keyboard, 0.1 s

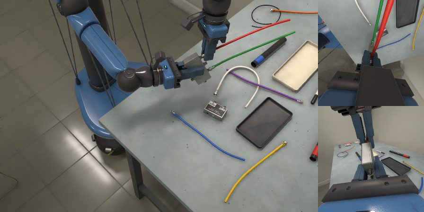R 115 758 660, 96 6 26, 27 -12 -96, 24. L 140 712 673, -4 99 -14, 27 -12 -95, 10. Base. Camera 932, -1 83 56, 100 1 0

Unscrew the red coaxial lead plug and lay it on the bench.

R> x23 L> z11
